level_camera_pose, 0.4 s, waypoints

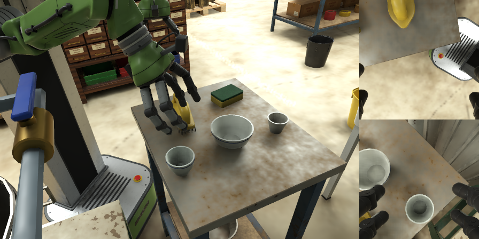R -18 302 424, 45 88 -15, -31 0 -95, 80, tips 18 -48 147, 18 48 147, -18 48 147, -18 -48 147. L -91 301 784, -1 100 -7, -99 -2 -11, 126, tips 18 74 147, 18 -74 147, -18 -74 147, -18 74 147. Camera 1284, -5 60 80, 100 8 0
R495575356545588485469500405080t500500500i500500500m500500500r500500500 L477575446499600493401498489126t500500500i500500500m500500500r500500500

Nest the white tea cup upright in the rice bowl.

R495586356545588485467501405080 L477586446499600493401498489126
